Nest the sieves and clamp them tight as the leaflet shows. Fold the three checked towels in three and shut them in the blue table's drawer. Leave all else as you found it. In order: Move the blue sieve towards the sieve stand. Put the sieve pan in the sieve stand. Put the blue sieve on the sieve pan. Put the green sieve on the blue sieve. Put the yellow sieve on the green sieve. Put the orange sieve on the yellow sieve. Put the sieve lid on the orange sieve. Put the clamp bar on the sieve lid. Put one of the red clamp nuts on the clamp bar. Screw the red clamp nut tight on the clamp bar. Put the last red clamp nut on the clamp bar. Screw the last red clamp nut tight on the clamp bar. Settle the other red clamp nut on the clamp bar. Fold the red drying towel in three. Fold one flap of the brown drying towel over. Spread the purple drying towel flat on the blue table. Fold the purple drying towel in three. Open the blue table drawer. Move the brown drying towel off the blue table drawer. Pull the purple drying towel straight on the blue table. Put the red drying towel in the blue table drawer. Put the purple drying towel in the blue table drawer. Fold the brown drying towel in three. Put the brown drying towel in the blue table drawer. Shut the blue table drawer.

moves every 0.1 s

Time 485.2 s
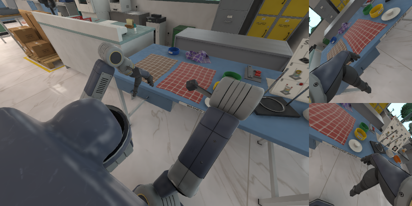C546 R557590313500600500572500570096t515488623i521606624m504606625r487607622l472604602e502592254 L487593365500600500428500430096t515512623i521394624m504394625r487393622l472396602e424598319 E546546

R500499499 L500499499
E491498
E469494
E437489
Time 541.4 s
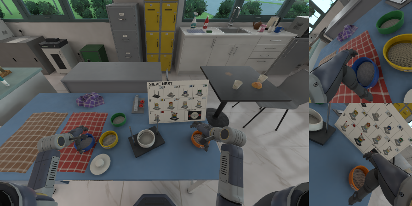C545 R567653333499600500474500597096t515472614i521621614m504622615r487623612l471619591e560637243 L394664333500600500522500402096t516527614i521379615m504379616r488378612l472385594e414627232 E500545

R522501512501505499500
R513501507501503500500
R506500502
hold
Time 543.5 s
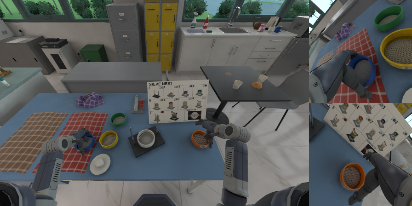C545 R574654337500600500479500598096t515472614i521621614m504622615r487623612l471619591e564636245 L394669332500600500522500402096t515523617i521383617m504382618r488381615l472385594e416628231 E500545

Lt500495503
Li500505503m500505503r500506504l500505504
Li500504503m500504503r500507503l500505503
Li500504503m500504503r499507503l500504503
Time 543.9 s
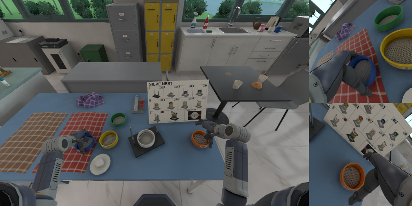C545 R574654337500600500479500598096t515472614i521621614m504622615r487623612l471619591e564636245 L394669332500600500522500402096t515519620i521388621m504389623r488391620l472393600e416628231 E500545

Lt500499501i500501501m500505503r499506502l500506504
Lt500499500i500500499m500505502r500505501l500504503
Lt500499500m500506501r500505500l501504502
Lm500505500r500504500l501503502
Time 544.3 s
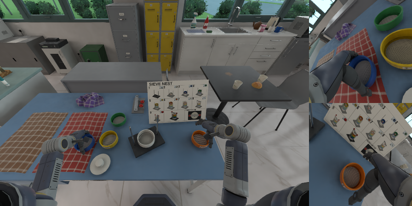C545 R574654337500600500479500598096t515472614i521621614m504622615r487623612l471619591e564636245 L394669332500600500522500402096t515518620i521389621m504395625r487398622l472398604e416628231 E500545

Lt500499500m501500500r500499500l500501500
L501499499t500491503i500504502m500501501l500499500
Lt500484505i500508503m500503501
Lt500481505i500510504m500506501
Li500509503m500508501
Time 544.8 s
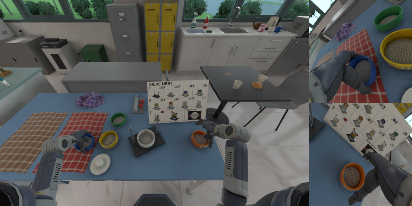C545 R574654337500600500479500598096t515472614i521621614m504622615r487623612l471619591e564636246 L394669332500600500522500402096t515513622i521390622m504394625r487396622l472398603e416628231 E500545

Li500510503m500510501r500501500
hold
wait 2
Le506504503
Le519510508
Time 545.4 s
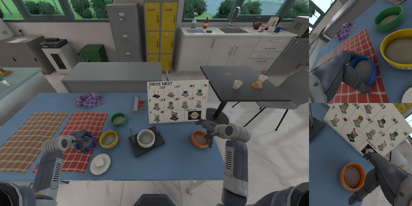C545 R574654337500600500479500598096t515472614i521621614m504622615r487623612l471619591e564636246 L394669332500600500522500402096t516512622i521391622m504394625r487397622l472398603e417629232 E500545

Le528513512
Le528512514
Le525509513
Le522507513
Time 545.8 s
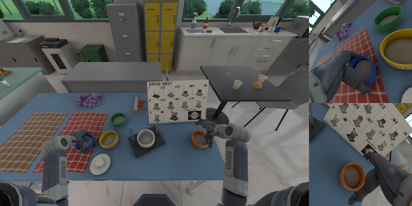C545 R574654337500600500479500598096t515472614i521621614m504622615r487623612l471619591e564636245 L394669332500600500522500402096t516512622i521391622m504394625r487397622l472398603e428634237 E500545

Lt499486503e519505512
Le516504510
Le513503509
Le511503509
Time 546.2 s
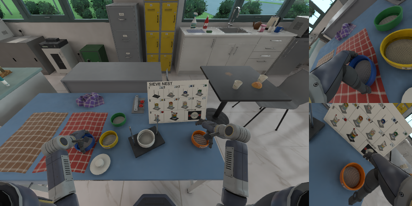C545 R574654337500600500479500598096t515472614i521621614m504622615r487623612l471619591e564636245 L394669332500600500522500402096t515512622i521391622m504394625r487397622l472398603e436636241 E500545

R500499500 Le510502508
Le509501507
L500500499500499500500e509501507
Le508501506
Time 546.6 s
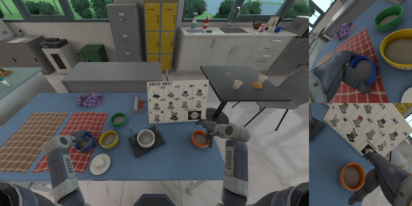C545 R574654337500600500479500598096t515472614i521621614m504622615r487623612l471619591e564636246 L394669332500600500523500403096t515512622i521391622m504394625r487397622l472398603e440636244 E500545

Le507500506
hold
Le506500506
hold
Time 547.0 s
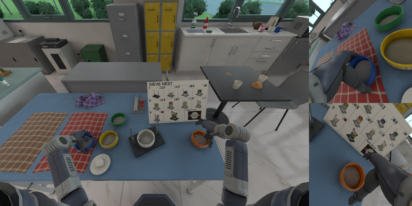C545 R574654337500600500479500598096t515472614i521621614m504622615r487623612l471619591e564636246 L394669332500600500523500403096t515512622i521391622m504394625r487397622l472398603e443637247 E500545

Lt499487502e507500506
hold
Le506500506
Li499511503m501512501e507500507
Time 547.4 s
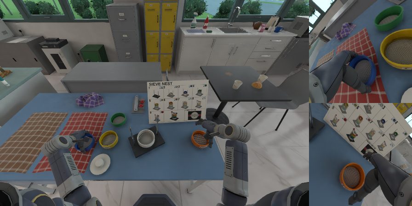C545 R574654337500600500479500598096t515472614i521621614m504622615r487623612l471619591e564636246 L394669332500600500523500403096t515511622i521391622m504394625r487397622l472398603e445637249 E500545

hold
Le506500507
hold
Le506499507
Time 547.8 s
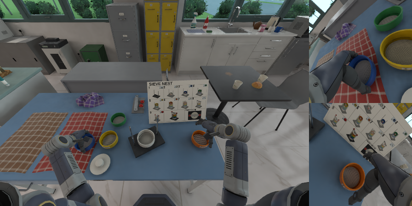C545 R574654337500600500479500598096t515472614i521621614m504622615r487623612l471619591e564636246 L394668332500600500523500403096t515511622i521392622m504394625r487397622l472398603e448637251 E500545

L499498499
L500495499
L499491499
L501487499
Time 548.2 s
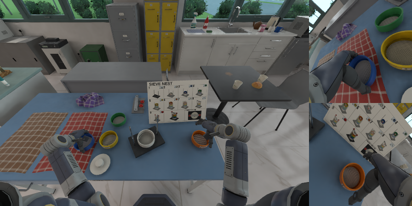C545 R574654337500600500479500598096t515472614i521621614m504622615r487623612l471619591e565636246 L394666332500600500523500403096t515512622i521392622m505395625r487397622l472398603e449636252 E500545

L503483497t498489502i500509503m500511501
L506480494
L513479489
L520479485
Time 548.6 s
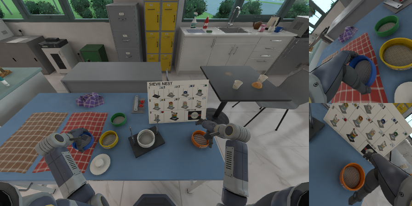C545 R574654337500600500479500598096t515472614i521621614m504622615r487623612l471619591e565636245 L399658328500600500523500403096t515512622i521392622m504395625r487397622l472398603e449637251 E500545

L527482482
L533486481
L538491481
L541495481
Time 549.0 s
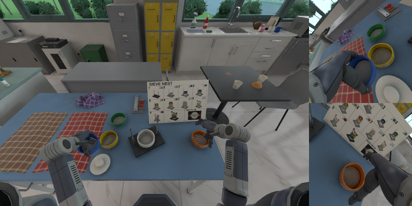C545 R574654337500600500479500598096t515472614i521621614m504622615r487623612l471619591e564636246 L413653321499600500523500403096t515512622i521392622m504395625r487397622l472398603e452637238 E500545

L543498481
L545499482t500489502
L545500482
L545500482
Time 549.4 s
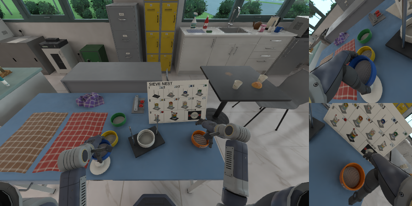C545 R574654337500600500479500598096t515472614i521621614m504622615r487623612l471619591e564636246 L433652313499600500523500403096t515512622i521392622m504395625r487397622l472398603e451633220 E500545

L545500482
L545500482
L546500483
L546500486
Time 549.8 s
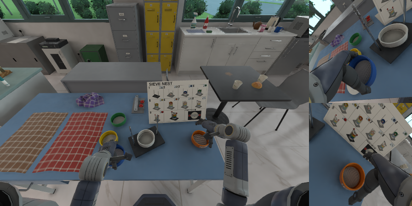C545 R574654338500600500479500598096t515472614i521621614m504622615r487623612l471619591e564636246 L453653306499600500523500403096t515512622i521392622m504395626r487397622l472398603e446628208 E500545

L546500490500499500500
L547500493500498500500
L548499496500497499500
L547499498500497499500
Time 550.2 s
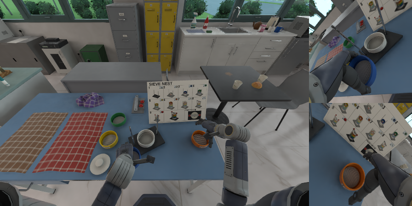C545 R574654338500600500479500598096t515472614i521621614m504622615r487623612l471619591e564636246 L471653304499600501525501403096t515512622i521392622m504395626r487397622l472398603e441631215 E500545

L546500500499497500500
L544500503499497500500
L538499508500498499500
L530499514500498499500
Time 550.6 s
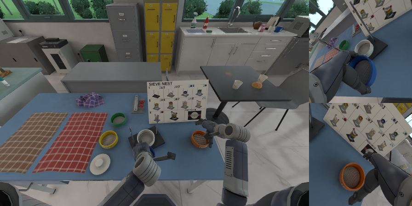C545 R574654337500600500479500598096t515472614i521621614m504622615r487623612l471619591e564636246 L492653306500600500530500405096t515512622i521392622m504395626r487397622l472398603e443636235 E500545

L521500521
L512500527
L503499530
L497499530
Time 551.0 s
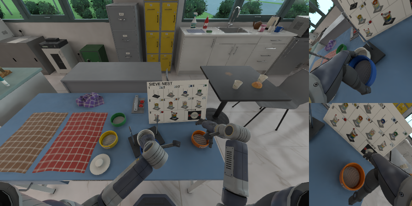C545 R574654337500600500479500598096t515472614i521621614m504622615r487623612l471619591e564636246 L496653318500600500531500405096t515512622i521392622m504395626r487397622l472398603e447637250 E500545

L493499528
L491499526
L489499524
L489499523
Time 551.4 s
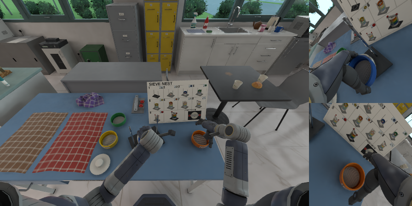C545 R574654337500600500479500598096t515472614i521621614m504622615r487623612l471619591e564636245 L493653329500600500531500405096t515512622i521392622m504395626r487397622l472398603e448636256 E500545

L490499520
L492499517
L494500511
L496499506
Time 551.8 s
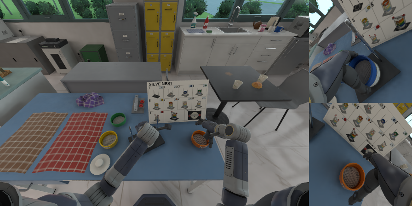C545 R574654337500600500479500598096t515472614i521621614m504622615r487623612l471619591e564636245 L489653337500600500531500405096t515512622i521392622m504395626r487397622l472398603e448635260 E500545

hold
hold
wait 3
L498500499
hold
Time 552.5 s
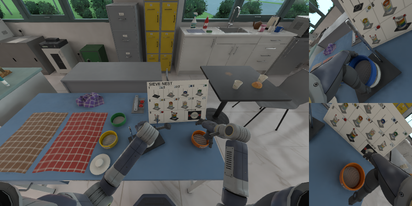C545 R574654337500600500479500598096t515472614i521621614m504622615r487623612l471619591e564636245 L489653337500600500531500405096t515512622i521392622m504395626r487397622l472398603e448635260 E500545

hold
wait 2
L500500499
L500502499
L500503499
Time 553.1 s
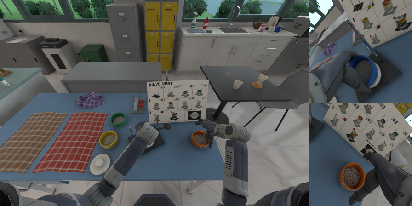C545 R574654337500600500479500598096t515472614i521621614m504622615r487623612l471619591e564636245 L489653337500600500531500405096t515512622i521392622m504395626r487397622l472398603e448635259 E500545

L500503499
L500503499
L500504499
L499504499
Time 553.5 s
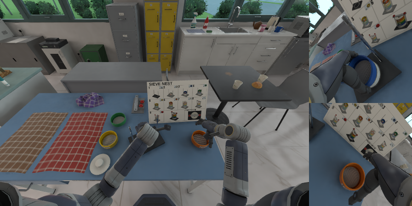C545 R574654337500600500479500598096t515472614i521621614m504622615r487623612l471619591e564636245 L489655337500600500531500405096t515512622i521392622m504395626r487397622l472398603e448635259 E500545

L499503499
L499503499
hold
L500501499
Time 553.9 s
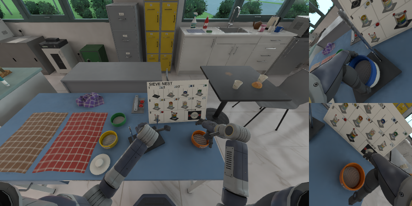C545 R574654337500600500479500598096t515472614i521621614m504622615r487623612l471619591e564636245 L489656337500600500531500405096t515512622i521392622m504395626r487397622l472398603e448636258 E500545

hold
hold
hold
L499500499t500495502i499505502m500506501
Lt501500500i500500501m500500501
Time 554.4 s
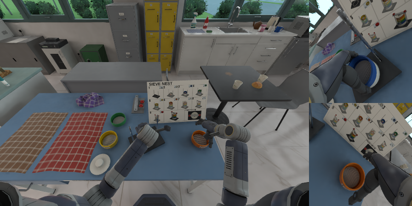C545 R574654337500600500479500598096t515472614i521621614m504622615r487623612l471619591e564636245 L489657337500600500530500405096t515513621i521392622m504395626r487397622l472398603e448636258 E500545

Lt500501499i500499499m500498499r500498500l500498499
Lt500501498i500498498m500497498r500497500l500497498
Lt497503498i500498497m500496497r500495499l500496497
Lt500507497i500492495m500489493r500490495l500490493
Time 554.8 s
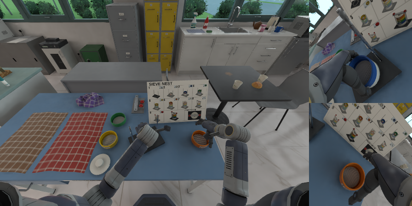C545 R574654337500600500479500598096t515472614i521621614m504622615r487623612l471619591e564636245 L489657337500600500531500405096t514516619i521388619m504390623r487393621l473396602e448636258 E500545

Lt502508498i500494497m500489494r500487492
Lt500506497i500495498
Lt499504498m500497498r500494496l500495496
Lr500498499
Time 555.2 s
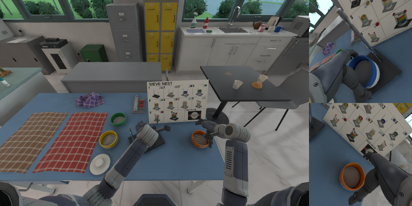C545 R574654337500600500479500598096t515472614i521621614m504622615r487623612l471619591e564636245 L489657337500600500531500405096t514524616i521382617m504381617r487381614l472385594e448636258 E500545

Lt500502499l500498498
Lt501501499
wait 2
L500497499
L500493499
L500488499
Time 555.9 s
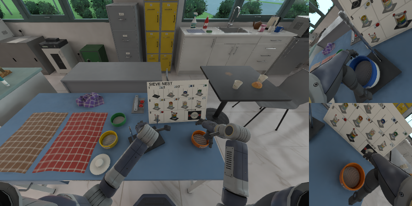C545 R574654337500600500479500598096t515472614i521621614m504622615r487623612l471619591e564636245 L489655337500600500531500405096t516525615i521382617m504380617r487380614l473385595e448635258 E500545

L499484500
L497480503
L495480507
L492484516
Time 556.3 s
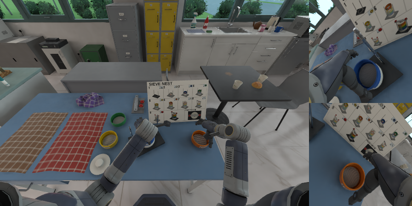C545 R574654337500600500479500598096t515472614i521621614m504622615r487623612l471619591e564636246 L488648339500600500531500405096t515525615i521382617m504380617r487380614l472385594e449634263 E500545

L488488524
L483491531
L480494535
L475496536
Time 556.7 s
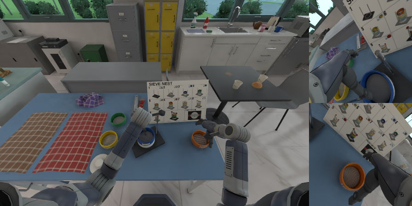C545 R574654337500600500479500598096t515472614i521621614m504622615r487623612l471619591e564636245 L482644352500600500531500405096t515525615i521382617m504380617r487380614l472385594e449631272 E500545

L471496534
L467497531
L463498527501501500500
L458499522501503500500
